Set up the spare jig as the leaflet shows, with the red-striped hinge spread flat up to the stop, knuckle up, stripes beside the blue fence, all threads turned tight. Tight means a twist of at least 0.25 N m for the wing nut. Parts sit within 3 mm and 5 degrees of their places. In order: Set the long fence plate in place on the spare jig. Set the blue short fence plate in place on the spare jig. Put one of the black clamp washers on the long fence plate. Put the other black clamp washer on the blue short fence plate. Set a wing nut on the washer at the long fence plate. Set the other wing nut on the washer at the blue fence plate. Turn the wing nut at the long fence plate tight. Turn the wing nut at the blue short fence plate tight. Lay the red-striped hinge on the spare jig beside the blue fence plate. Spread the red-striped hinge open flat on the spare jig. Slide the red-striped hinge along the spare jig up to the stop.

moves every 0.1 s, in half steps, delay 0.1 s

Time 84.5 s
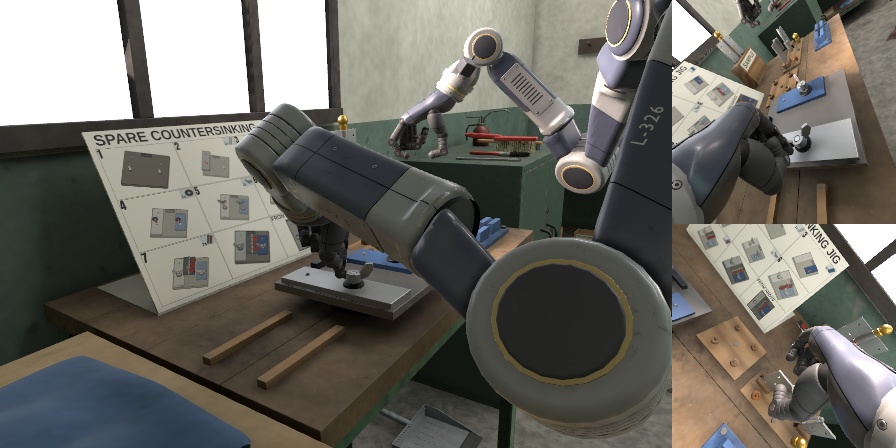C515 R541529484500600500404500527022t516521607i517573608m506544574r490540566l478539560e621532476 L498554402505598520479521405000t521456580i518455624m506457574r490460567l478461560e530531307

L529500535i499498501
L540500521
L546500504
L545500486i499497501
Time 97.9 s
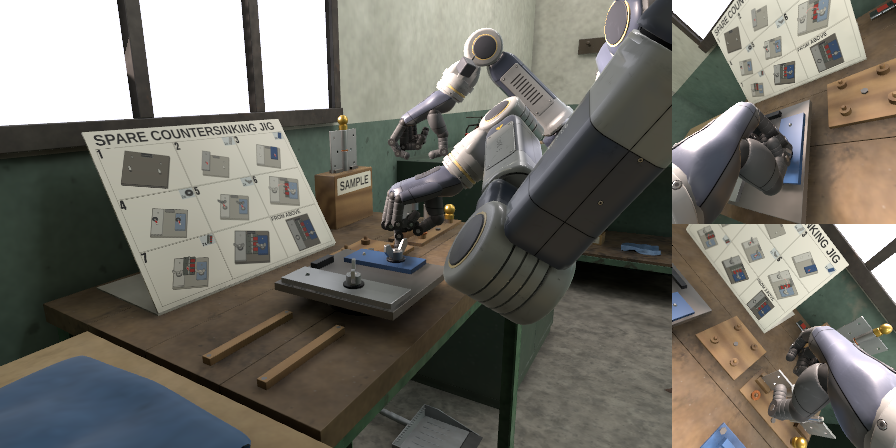C515 R541529485500600500404500527022t516521607i517573608m506544574r490540566l478539560e621532476 L525555432480598505596521482000t521456580i516448626m506457574r490460567l478461560e539537354

L507500485i501508498
L507500483
L508500481i501509497
L506500478i501507498
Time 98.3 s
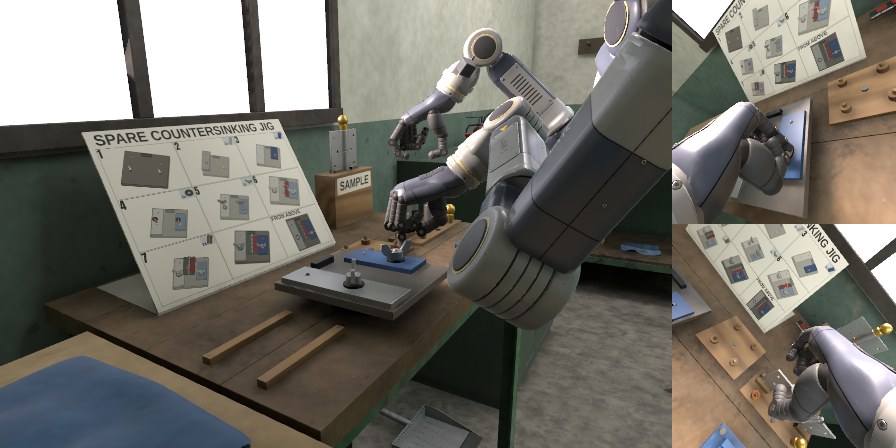C515 R541529485500600499404500527022t516521607i517573608m506544574r490540566l478539560e621532476 L526555430479598505596521481000t521456580i517448626m506457574r490460567l478461560e540538352

L502500476i501508497
L502500474i501511496
L500500472
L498500472i501509497
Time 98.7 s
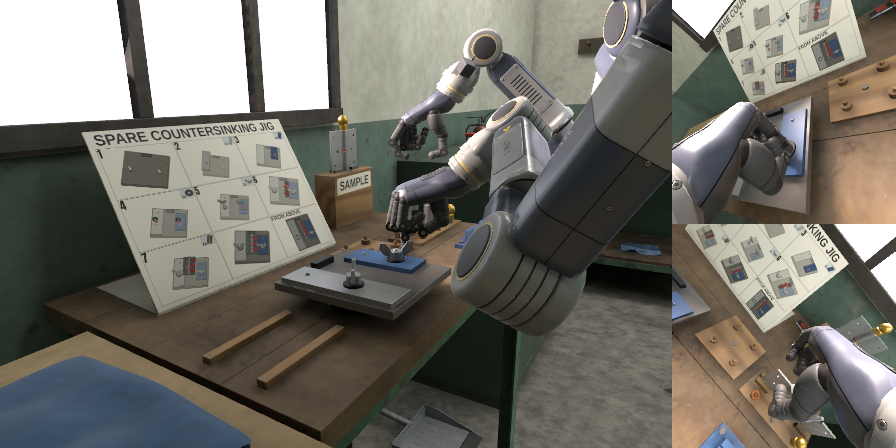C515 R541529485500600499404500527022t516521607i517573608m506544574r490540566l478539560e621532476 L527555429479598506596521481000t521456580i517450625m506457574r490460567l478461560e540539351

L502498494500500500500
Li501509497
hold
hold
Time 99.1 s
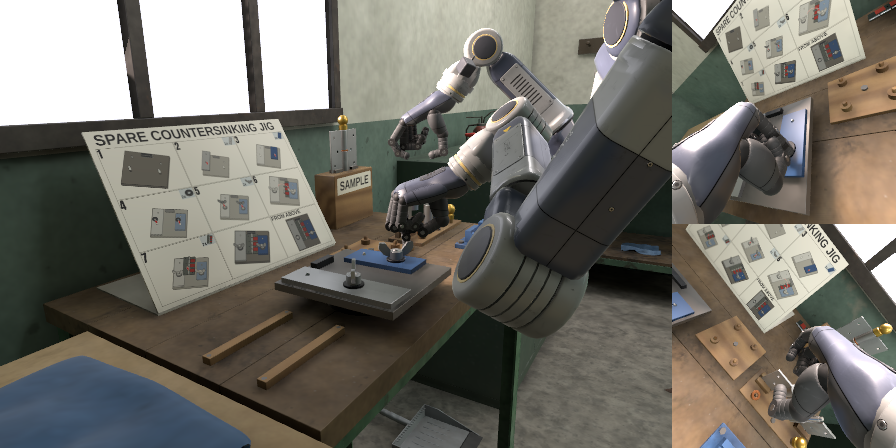C515 R541528484500600500404500527022t516521607i517573608m506544574r490540566l478539560e621532476 L527554429479598507596522480000t521456580i517453624m506457574r490460567l478461560e540539350

hold
hold
Rt504502501i500503502m500500501
Rt526515503i499518508m499499515r500500505l501500501 Li501506498
